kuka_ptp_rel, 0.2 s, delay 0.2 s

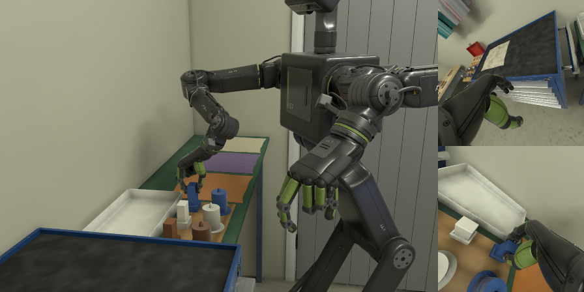R joints 85 17 -109 114 49 -98 131, 421 -47 74, 0 0 -100, 88 -48 0, 20, tips 15 28 124, 24 62 126, 6 63 125, -10 43 56, -22 41 51. L joints 66 116 -66 116 91 -50 14, 331 529 237, 1 0 -100, -99 -17 -1, 64, tips 15 -7 125, 24 -86 125, 6 -86 125, -10 -40 66, -22 -39 60. Torso joints 479. Base. Camera 620 1065 532, -24 -93 -28, -97 26 -2

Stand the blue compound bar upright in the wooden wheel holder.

R: PTP_REL {A1 -0.50, A2 -0.10, A3 -0.34, A4 -0.36, A5 -0.56, A6 0.28, A7 0.10}
R: GRIP(4.8)
